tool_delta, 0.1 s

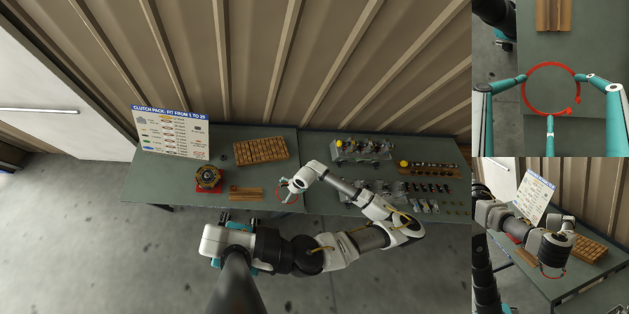R 309 1037 246, 0 100 0, 50 0 87, 116, tips 0 -63 199, 56 32 199, -58 33 199. Base. Camera 1115, -1 90 43, 100 1 0

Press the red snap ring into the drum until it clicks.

R533488462501500508485t500508500i489494500m512493500 B500500500
